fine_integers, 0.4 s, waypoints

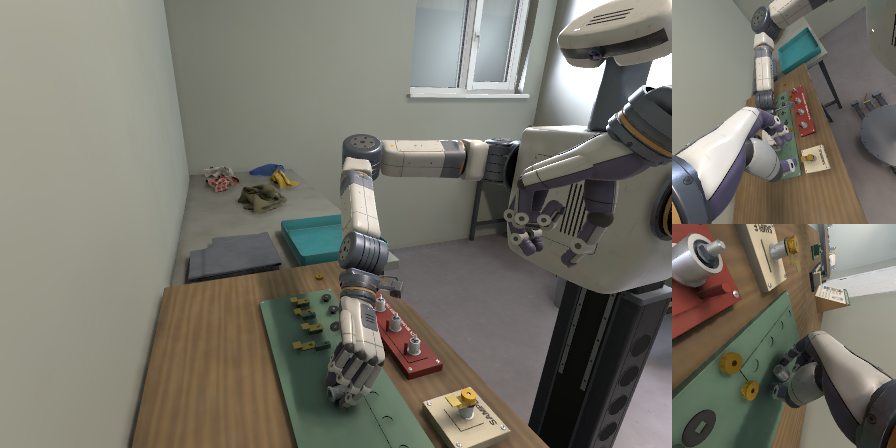R 590 46 25, 57 7 -82, -12 99 0, 18, tips 15 24 124, 15 70 126, 7 44 74, -10 41 66, -21 39 59. L 380 180 293, 0 0 -100, -23 97 0, 25, tips 15 -27 124, 24 -67 125, 6 -67 125, -10 -40 66, -21 -39 59. Base. Camera 740 439 457, -32 -88 -35, -94 34 0
59049,4612,2457,-1546,25236,444,1835,1517,2355,12415,1509,6994,12575,661,4385,7420,-978,4056,6559,-2128,3918,5928,37979,18005,29255,-3586,31175,47,2496,1508,-2675,12395,2379,-6661,12537,627,-6680,12513,-951,-4045,6578,-2148,-3917,5936,0,0,0

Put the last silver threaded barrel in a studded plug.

59185,4718,2403,-1532,25243,441,1087,1512,2854,12413,1495,6345,12565,658,4406,7347,-986,4059,6522,-2100,3915,5921,37974,18030,29254,-3588,31175,42,2522,1519,-2653,12398,2424,-6729,12532,627,-6730,12499,-954,-4051,6526,-2132,-3918,5942,0,-4,0
